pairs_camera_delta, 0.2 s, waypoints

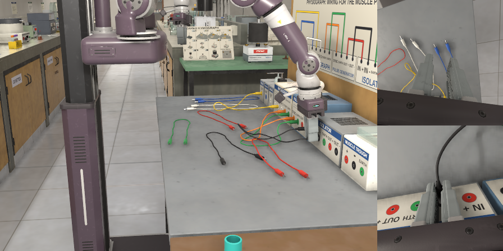R 371 33 1293, 13 95 29, -9 -28 96, 11. L -30 -380 1942, 1 100 9, 34 -9 94, 24. Base. Camera 1217, -1 -96 -28

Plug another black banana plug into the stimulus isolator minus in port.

R: position x=+1 y=+0 z=+0 rotation rx=+0.0 ry=+0.1 rz=-0.4 grip=+15 | L: position x=+0 y=+0 z=+0 | base forward=+0 left=+0 turn_left=+0.0
